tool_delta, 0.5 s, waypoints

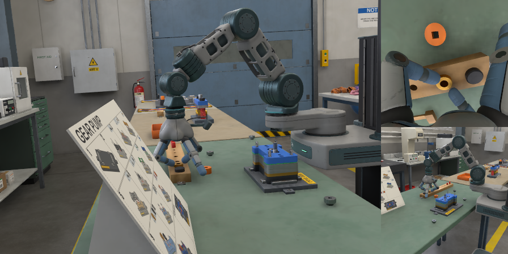R -55 308 1128, 0 100 1, -82 0 -58, 28, tips 0 -23 128, 124 0 138, 0 23 128, -124 0 138. Base. Camera 1177, -1 16 99, 100 6 0

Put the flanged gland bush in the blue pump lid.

R500500500500500500477t500505499i498500502m500494498r501500501 B500500500
